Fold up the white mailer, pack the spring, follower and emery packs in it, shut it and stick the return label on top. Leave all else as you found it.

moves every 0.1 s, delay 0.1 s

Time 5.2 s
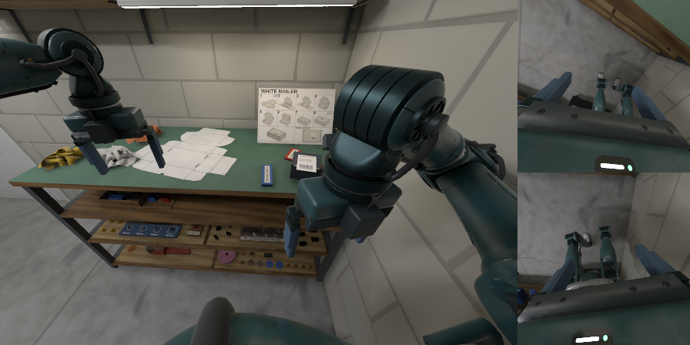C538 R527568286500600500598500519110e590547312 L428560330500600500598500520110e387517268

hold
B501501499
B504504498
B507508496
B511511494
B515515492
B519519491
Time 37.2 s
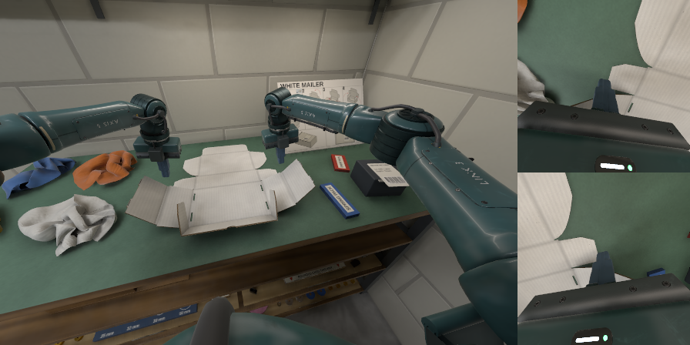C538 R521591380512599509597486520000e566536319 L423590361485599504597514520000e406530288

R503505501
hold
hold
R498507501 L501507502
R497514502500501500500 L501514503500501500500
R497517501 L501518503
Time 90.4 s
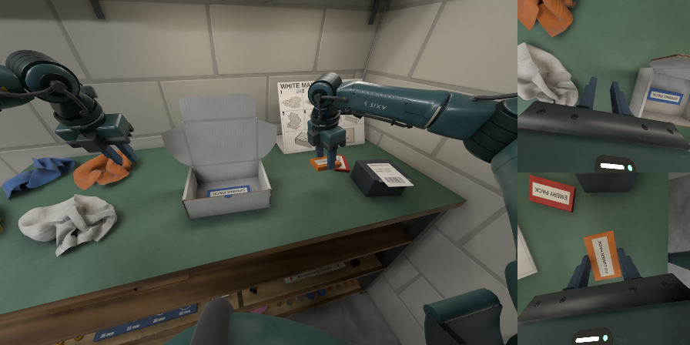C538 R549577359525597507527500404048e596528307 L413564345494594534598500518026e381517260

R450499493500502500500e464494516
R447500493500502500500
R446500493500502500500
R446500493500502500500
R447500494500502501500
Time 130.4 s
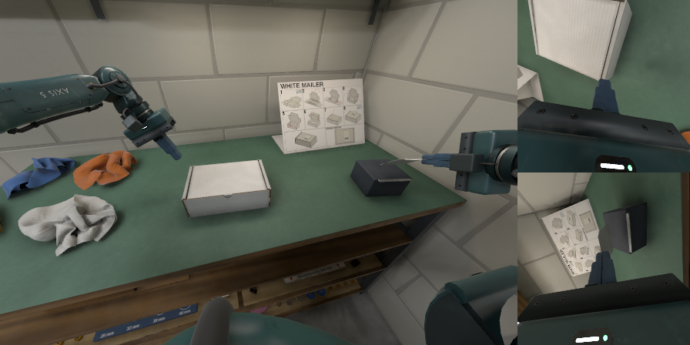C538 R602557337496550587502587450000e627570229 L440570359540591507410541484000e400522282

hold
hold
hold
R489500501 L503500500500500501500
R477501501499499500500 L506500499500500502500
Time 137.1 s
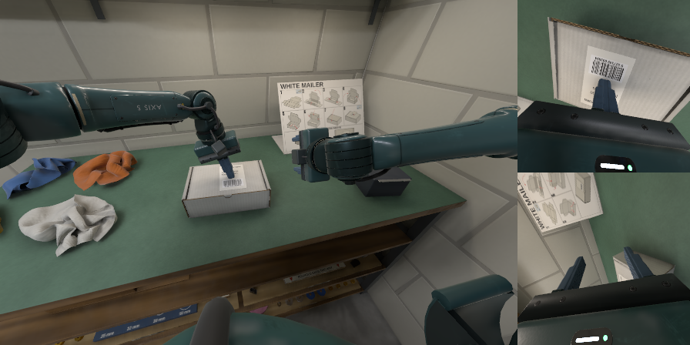C538 R527564352485550585508587451071e608521295 L479582352524597504404524484000e421518291

L504494476
L504506480e493492494
L501515490
L500515496
L500509499
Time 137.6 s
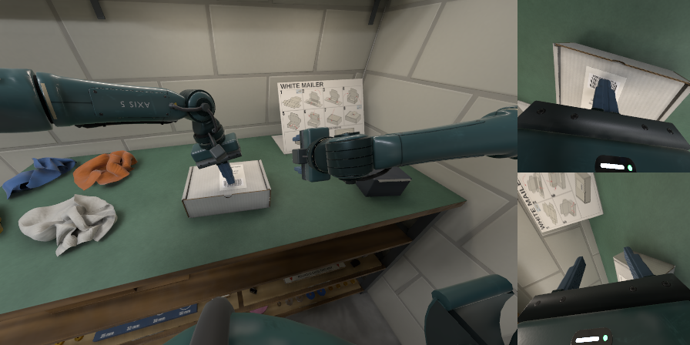C538 R527564352485550585508587451071e608521295 L481582343524597504404524484000e417513288

R500500500 L500504500
L500504500
hold
hold
L501490499
L501475498
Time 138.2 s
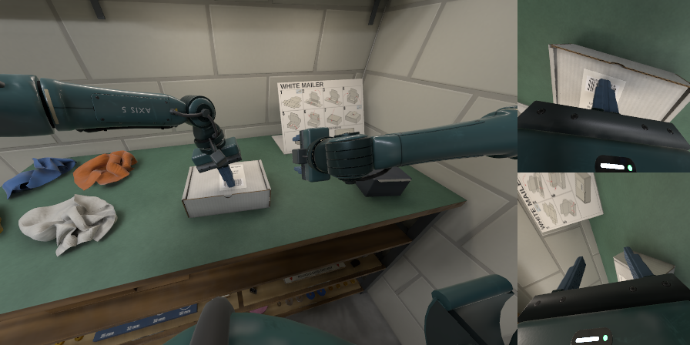C538 R527564352485550585508587451071e608521295 L481583343524597505404524484000e417514288

L501466497
L497466497500500500540
L481475497500500500540
L462483495500500500540
L439488492500500500540
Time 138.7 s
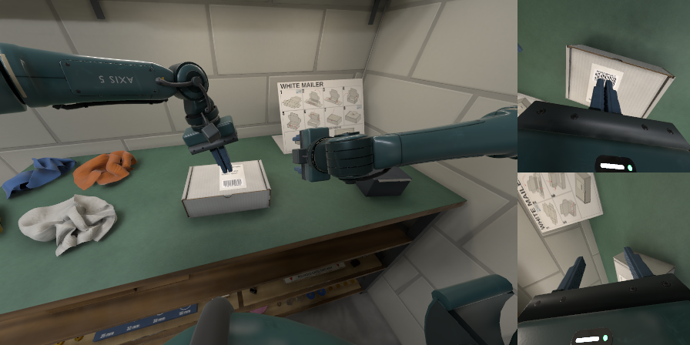C538 R527564352485550585508587451071e608521295 L477569342524597504404524484007e414508284

L424491490500500500540e452500467
L427493490500500500540
L442495491500500501536
L468497496
L489499499
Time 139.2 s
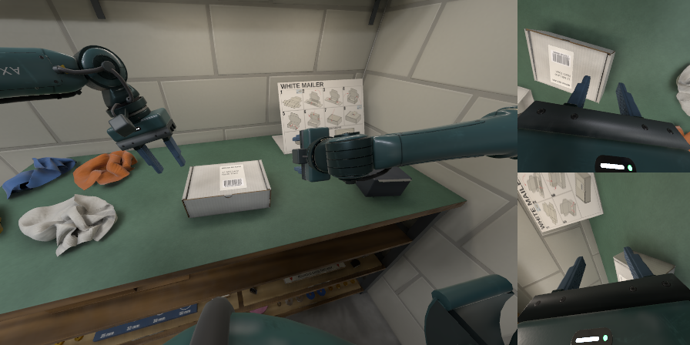C538 R527564352485550585508587451071e608521295 L443564337524597505404524484052e392509269

L499500500499500500500
hold
hold
hold
hold
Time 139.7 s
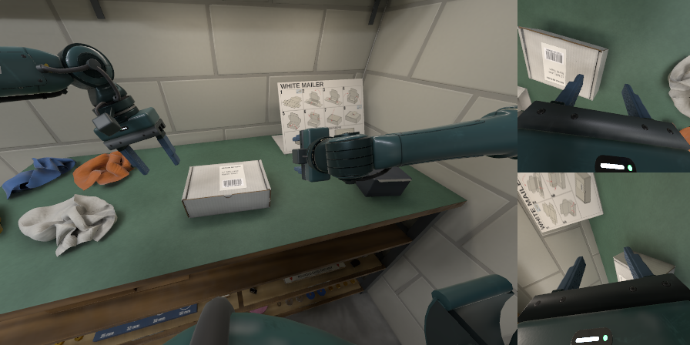C538 R527564352485550585508587451071e608521295 L440563336524597504404524484070e391509268

hold
hold
hold
hold
hold
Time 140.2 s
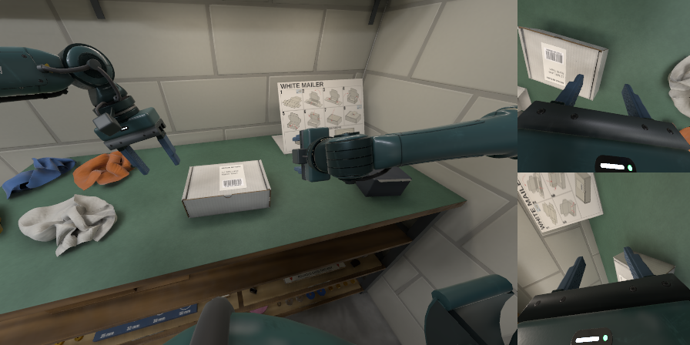C538 R527564352485550585508587451071e608521295 L440563336524597504404524483070e391509268

done
